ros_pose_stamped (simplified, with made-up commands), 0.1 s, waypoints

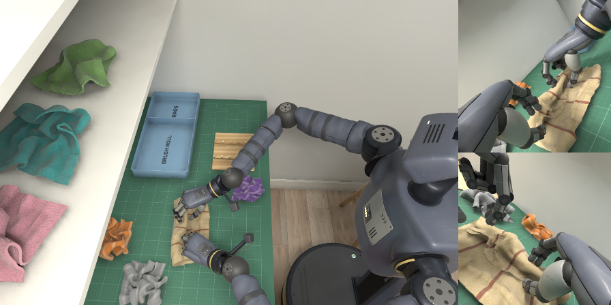R 686 -87 808, 39 21 -90, 84 32 44, 29, tips 15 25 124, 24 69 125, 7 69 126, -10 41 66, -21 40 60. L 640 32 840, 32 -26 -91, -76 51 -41, 23, tips 15 -28 124, 24 -66 125, 6 -66 125, -10 -40 66, -22 -39 60. Base. Camera 513 447 1840, 3 -63 -78, -100 -4 0
right_pose: {position: {x: 0.6861, y: -0.0865, z: 0.8077}, orientation: {x: 0.546, y: 0.806, z: 0.200, w: 0.107}}
right_gripper: {position: 0.0287}
right_thumb: {thumb_x: 0.0151, thumb_y: 0.0254, thumb_z: 0.1243}
right_index: {index_x: 0.0238, index_y: 0.0691, index_z: 0.1252}
right_middle: {middle_x: 0.0066, middle_y: 0.0692, middle_z: 0.1256}
right_ring: {ring_x: -0.0095, ring_y: 0.0406, ring_z: 0.0658}
right_little: {little_x: -0.0209, little_y: 0.0395, little_z: 0.0595}
left_pose: {position: {x: 0.6397, y: 0.0318, z: 0.8399}, orientation: {x: -0.457, y: 0.864, z: -0.194, w: 0.083}}
left_gripper: {position: 0.0235}
left_thumb: {thumb_x: 0.0150, thumb_y: -0.0276, thumb_z: 0.1243}
left_index: {index_x: 0.0237, index_y: -0.0660, index_z: 0.1253}
left_middle: {middle_x: 0.0064, middle_y: -0.0662, middle_z: 0.1254}
left_ring: {ring_x: -0.0101, ring_y: -0.0399, ring_z: 0.0662}
left_little: {little_x: -0.0217, little_y: -0.0394, little_z: 0.0599}
base: {forward: 0.0000, left: 0.0000, turn_left: 0.000}

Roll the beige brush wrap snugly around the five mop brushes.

right_pose: {position: {x: 0.6822, y: -0.0867, z: 0.8077}, orientation: {x: 0.542, y: 0.809, z: 0.200, w: 0.106}}
right_gripper: {position: 0.0280}
right_thumb: {thumb_x: 0.0153, thumb_y: 0.0253, thumb_z: 0.1243}
right_index: {index_x: 0.0237, index_y: 0.0688, index_z: 0.1261}
right_middle: {middle_x: 0.0065, middle_y: 0.0685, middle_z: 0.1254}
right_ring: {ring_x: -0.0095, ring_y: 0.0406, ring_z: 0.0659}
right_little: {little_x: -0.0215, little_y: 0.0396, little_z: 0.0587}
left_pose: {position: {x: 0.6393, y: 0.0317, z: 0.8401}, orientation: {x: -0.457, y: 0.864, z: -0.194, w: 0.083}}
left_gripper: {position: 0.0228}
left_thumb: {thumb_x: 0.0154, thumb_y: -0.0282, thumb_z: 0.1243}
left_index: {index_x: 0.0236, index_y: -0.0661, index_z: 0.1253}
left_middle: {middle_x: 0.0063, middle_y: -0.0662, middle_z: 0.1254}
left_ring: {ring_x: -0.0101, ring_y: -0.0398, ring_z: 0.0661}
left_little: {little_x: -0.0212, little_y: -0.0393, little_z: 0.0591}
base: {forward: 0.0000, left: 0.0000, turn_left: -0.001}
